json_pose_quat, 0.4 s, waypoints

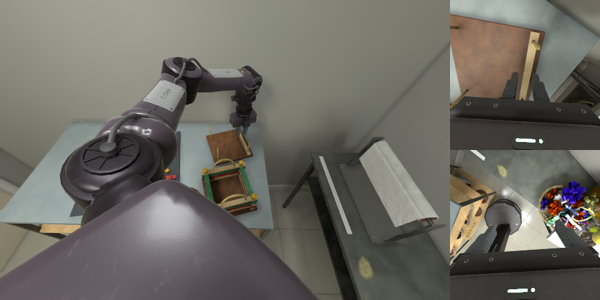R 381 -343 414, 0 0 -100, 0 -100 0, 110. L 546 465 66, -1 0 -100, 95 -32 -1, 26. Base. Head 50 52. Camera 104 58 696, 39 47 -79, 77 -64 0
{"right": {"position": [0.381, -0.343, 0.414], "rotation": [0.000, -1.000, 0.000, 0.002], "gripper": 0.110}, "left": {"position": [0.546, 0.465, 0.066], "rotation": [0.002, -0.814, -0.582, 0.002], "gripper": 0.026}, "base": [0.000, 0.000, 0.000], "head": [0.874, 0.906]}

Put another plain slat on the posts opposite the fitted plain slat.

{"right": {"position": [0.380, -0.342, 0.415], "rotation": [0.001, -1.000, 0.000, 0.001]}, "left": {"position": [0.510, 0.502, 0.114], "rotation": [0.001, -0.715, -0.699, 0.002]}, "head": [0.872, 0.906]}
